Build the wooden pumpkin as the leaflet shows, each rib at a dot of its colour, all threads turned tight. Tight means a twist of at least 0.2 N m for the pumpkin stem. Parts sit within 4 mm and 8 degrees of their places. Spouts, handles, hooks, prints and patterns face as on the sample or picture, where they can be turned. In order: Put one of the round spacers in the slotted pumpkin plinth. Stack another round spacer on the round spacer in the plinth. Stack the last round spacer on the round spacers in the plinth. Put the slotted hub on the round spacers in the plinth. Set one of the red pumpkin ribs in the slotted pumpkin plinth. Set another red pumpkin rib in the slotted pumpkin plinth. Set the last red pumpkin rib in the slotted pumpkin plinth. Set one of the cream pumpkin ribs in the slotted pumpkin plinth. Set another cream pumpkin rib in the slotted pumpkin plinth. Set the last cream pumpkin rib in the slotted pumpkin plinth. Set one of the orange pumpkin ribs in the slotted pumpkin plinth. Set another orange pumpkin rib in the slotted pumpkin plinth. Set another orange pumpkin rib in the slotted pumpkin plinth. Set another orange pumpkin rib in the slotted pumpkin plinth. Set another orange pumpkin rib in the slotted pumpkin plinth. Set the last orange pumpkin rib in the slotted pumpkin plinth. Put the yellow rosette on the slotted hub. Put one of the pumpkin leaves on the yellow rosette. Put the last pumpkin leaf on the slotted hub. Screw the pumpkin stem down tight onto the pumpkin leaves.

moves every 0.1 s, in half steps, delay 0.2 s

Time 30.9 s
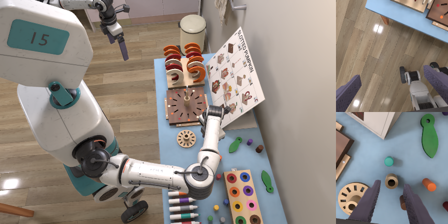C560 R534770361500600500551500414047e513680292 L429714458500600500557500418128e359664480

R500544500e501520511
R500542500
R502530501
R500516500
hold
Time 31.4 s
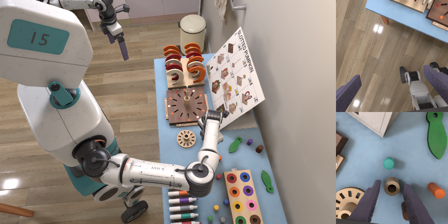C560 R534780361500600500551500414047e513684294 L429714458500600500557500418128e359664480

hold
hold
R500500500500500500460
R500500500500500500460
R500500500500500500460
R500500500500500500460
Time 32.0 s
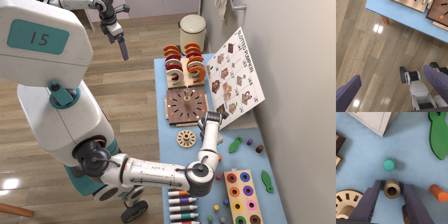C560 R534782361500600500551500414047e513685295 L429714458500600500557500418128e359664480

R500500500500500500490
R500500500500500500490
R500500500500500500490
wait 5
R500480500
R500454500
R500428500
R496412505
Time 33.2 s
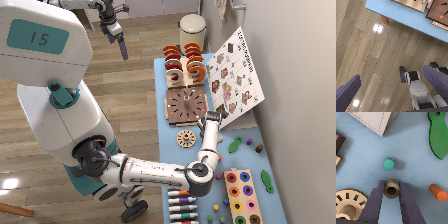C560 R534781361500600500551500414029e513684294 L429714458500600500557500418128e359664480

R487412528
R477422553
R470434571499498502500e503464559
R468442580499496502500
R467446581
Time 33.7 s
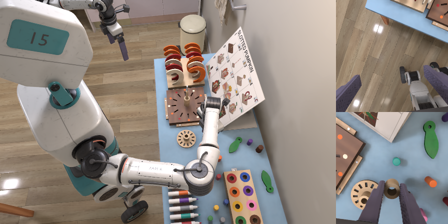C560 R531759367500600500551500414029e513676295 L429714458500600500557500418128e359664480

R467448581500498500500
R467448581501496498500
R466446583
R466448583500498500500
R466450583500496500500
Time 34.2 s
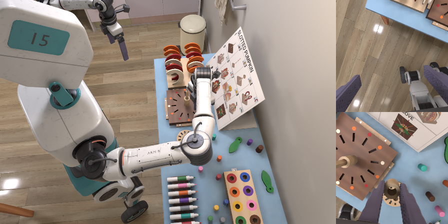C560 R522743389500600499553499415029e512668316 L429714458500600500557500418128e359664480

R467454581
R469458578502498501500
R475474562502498501500
R484490541501498498500
R492498519
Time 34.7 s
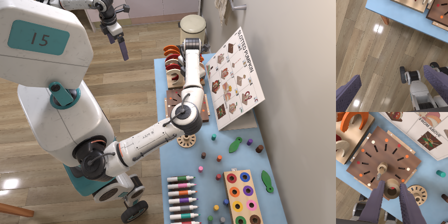C560 R512729414499600499556500417029e503663341 L429714458500600500557500418128e359664480

R498500506
hold
hold
R501516498
R501532498
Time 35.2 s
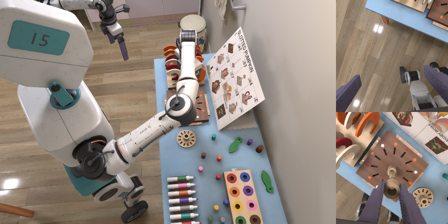C560 R510728418500600500556500417029e501663343 L429714458500600500557500418128e359664480

R502548501e504516501
R502556501
R500548500
R500534500
R500522500
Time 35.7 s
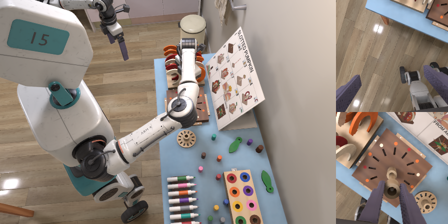C560 R510740418500600500556500417029e502667344 L429714458500600500557500418128e359664480

R500516500
R500524500
R500536500
R500550500
R500560500
